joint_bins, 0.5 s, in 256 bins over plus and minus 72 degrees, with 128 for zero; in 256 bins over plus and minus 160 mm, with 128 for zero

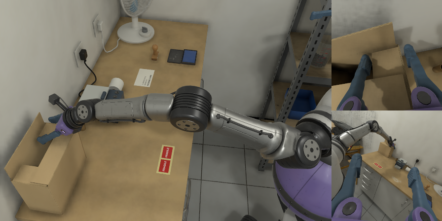R joints 59 37 0 140 -74 69 14, 282 -114 428, 18 98 -7, 98 -18 4, 100. L joints -50 137 -10 54 -54 16 41, 610 783 179, 57 57 -59, 71 -70 0, 72. Torso joints 179. Camera -149 852 965, 56 -40 -72, -58 -81 1

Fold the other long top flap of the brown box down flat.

128 128 128 128 128 128 128 255 143 125 127 131 127 135 119 125 128
